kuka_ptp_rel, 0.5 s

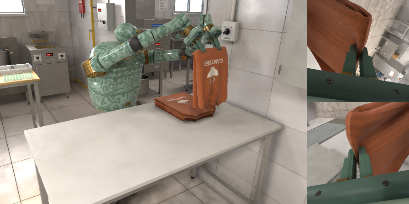R joints 136 -18 -85 31 -141 106 118, 670 64 424, 71 -8 -70, -67 22 -71, 7. L joints 109 17 -30 62 97 -123 -39, 704 184 426, 63 -34 -70, 67 -21 71, 8. Torso joints 215. Base. Camera 1314 -1182 652, -58 73 -36, 78 62 2

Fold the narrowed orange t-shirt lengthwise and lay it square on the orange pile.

R: PTP_REL {A1 0.05, A2 -0.66, A3 0.00, A4 -1.03, A5 0.03, A6 -0.13, A7 -0.34}
R: GRIP(6.8)
L: PTP_REL {A1 -0.10, A2 0.21, A3 0.12, A4 0.10, A5 0.12, A6 -0.02, A7 -0.08}
L: GRIP(7.3)
SET_base({forward 0.1, left -0.1, turn_left -0.04})
